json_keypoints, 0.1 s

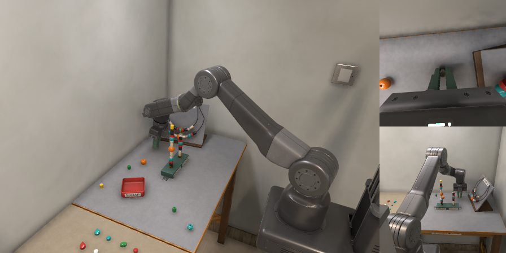R 750 -241 17, 17 1 -99, 0 -100 -1, 12. Base. Camera 162 775 748, 33 -82 -47, -91 -40 5
{"arm": {"points": [729.8, -241.5, 134.8, 750.2, -224.8, 16.7, 750.4, -256.7, 16.5]}, "base": [0.0, 0.0, 0.000]}

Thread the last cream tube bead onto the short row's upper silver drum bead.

{"arm": {"points": [727.4, -241.5, 159.7, 748.0, -226.3, 41.6, 748.1, -255.4, 41.4]}, "base": [-0.2, 0.1, 0.000]}
